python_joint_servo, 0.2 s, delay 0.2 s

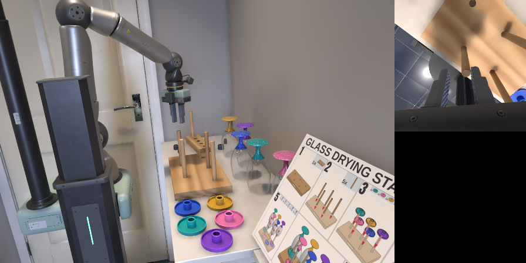R joints 62 -3 -4 127 0 56 -20, 173 -313 220, 0 -1 -100, -72 -69 0, 29. Torso joints 480. Base. Camera -923 -211 489, 95 -15 -28, -18 -98 -8
arm.servo_j([1.090, -0.049, -0.075, 2.209, -0.006, 0.977, -0.352])
arm.gripper.move(0.029)
torso.move(0.480)
base.move(0.000, 0.000, 0.000)

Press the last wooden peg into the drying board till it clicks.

arm.servo_j([0.986, 0.102, 0.000, 1.997, -0.001, 1.042, -0.177])
